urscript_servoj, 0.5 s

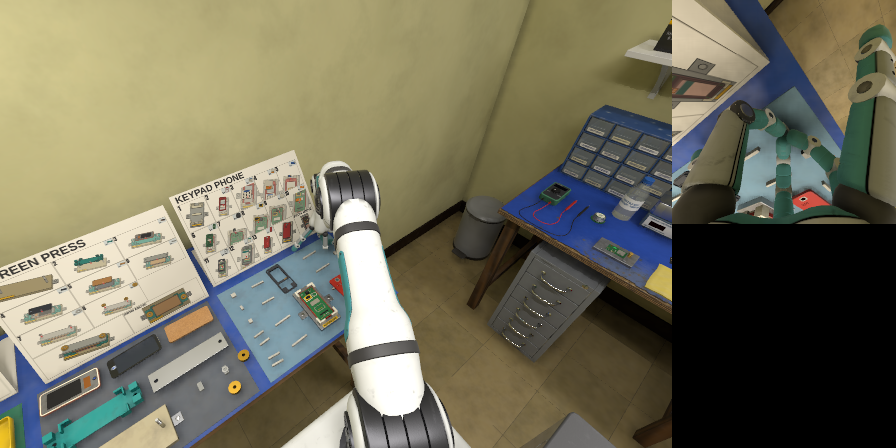R joints 27 65 63 0 52 152, 668 -309 8, 0 0 -100, -100 -1 0, 6, tips 0 -11 132, 107 -35 135, 7 8 132, -7 8 132, -107 -35 134. Torso joints 740. Base. Camera 10 135 850, 58 -43 -69, -60 -80 0
servoj([0.4723, 1.1361, 1.0953, 0.0026, 0.9078, 2.6595])
rq_move(246)
set_thumb([0.000, -0.011, 0.132])
set_index([0.107, -0.035, 0.135])
set_middle([0.007, 0.008, 0.132])
set_ring([-0.007, 0.008, 0.132])
set_little([-0.107, -0.035, 0.134])
set_torso([0.740])
set_base([0.000, 0.000, 0.0000])

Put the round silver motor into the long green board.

servoj([0.4730, 1.0884, 1.1187, 0.0023, 0.9319, 2.6591])
rq_move(252)
set_thumb([0.000, -0.009, 0.131])
set_index([0.101, -0.033, 0.139])
set_middle([0.005, 0.007, 0.130])
set_ring([-0.005, 0.007, 0.131])
set_little([-0.099, -0.032, 0.140])
set_base([0.000, 0.000, 0.0001])
